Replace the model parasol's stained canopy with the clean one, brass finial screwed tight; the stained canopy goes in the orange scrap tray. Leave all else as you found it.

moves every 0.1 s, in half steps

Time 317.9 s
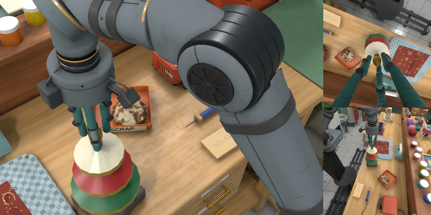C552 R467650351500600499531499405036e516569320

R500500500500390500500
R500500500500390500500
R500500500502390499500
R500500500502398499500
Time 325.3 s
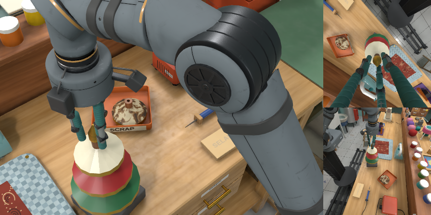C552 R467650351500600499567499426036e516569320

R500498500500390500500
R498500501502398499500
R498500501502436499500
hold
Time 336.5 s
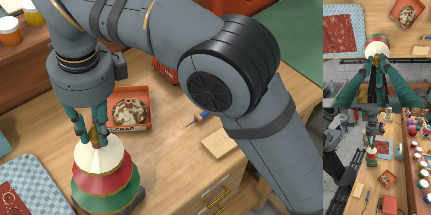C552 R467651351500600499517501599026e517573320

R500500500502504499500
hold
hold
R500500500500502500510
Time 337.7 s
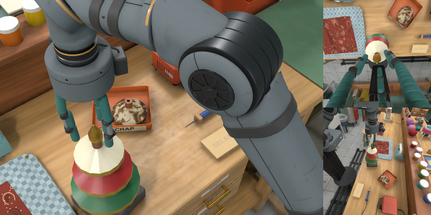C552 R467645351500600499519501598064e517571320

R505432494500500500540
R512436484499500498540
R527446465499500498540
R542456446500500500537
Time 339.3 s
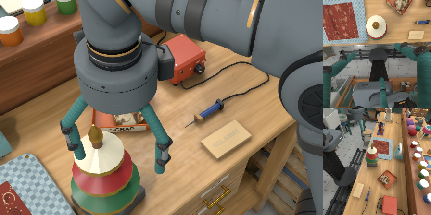C552 R485627330500600499519501598128e537559305

hold
hold
hold
hold
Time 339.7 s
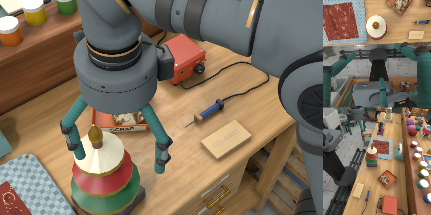C552 R485627330500600499519501598128e537559305

done
